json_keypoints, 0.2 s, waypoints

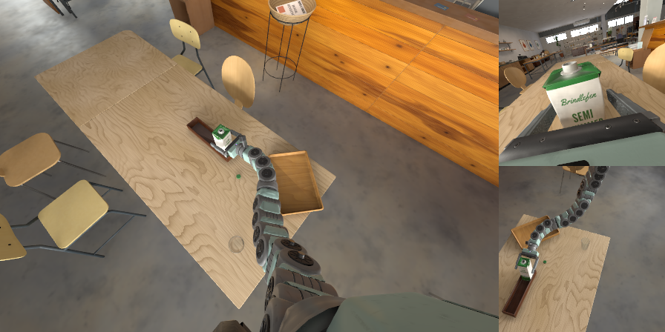R 708 -324 154, 97 3 -26, 3 -100 0, 110. Base. Camera 258 -44 947, 26 -30 -92, -75 -66 0
{"arm": {"points": [592.4, -327.0, 185.1, 706.4, -258.7, 154.2, 710.1, -388.6, 154.2]}, "base": [0.0, 0.0, 0.000]}

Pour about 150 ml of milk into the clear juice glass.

{"arm": {"points": [592.5, -326.9, 185.4, 707.1, -278.7, 154.4, 709.6, -368.6, 154.4]}, "base": [0.0, 0.2, 0.000]}
